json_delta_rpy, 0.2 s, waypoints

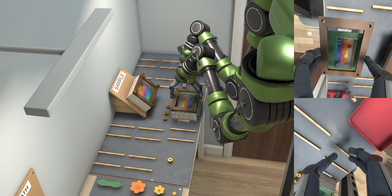R 399 -501 52, 0 0 -100, -69 -73 0, 26, tips 0 -22 145, 12 21 146, -12 21 146. L 375 -290 92, 0 0 -100, 100 1 0, 105, tips 0 61 146, 12 -61 147, -12 -60 147. Base. Camera 158 946 1128, 24 -74 -63, -97 -24 -8

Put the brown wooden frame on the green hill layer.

{"right": {"thumb": {"thumb_x": 0.0, "thumb_y": -0.6, "thumb_z": 0.0}, "index": {"index_x": 0.0, "index_y": 0.1, "index_z": -0.1}, "middle": {"middle_x": 0.0, "middle_y": -0.1, "middle_z": 0.1}}, "left": {"position": {"x": 0.3, "y": -5.6, "z": -0.3}, "rotation": {"roll": 0.3, "pitch": 0.1, "yaw": 0.0}, "grip": 0.71, "thumb": {"thumb_x": 0.0, "thumb_y": -3.9, "thumb_z": 0.7}, "index": {"index_x": 0.0, "index_y": 2.6, "index_z": 0.7}, "middle": {"middle_x": 0.0, "middle_y": 3.8, "middle_z": 0.5}}, "base": {"forward": 0.0, "left": 0.1, "turn_left": 0.0}}
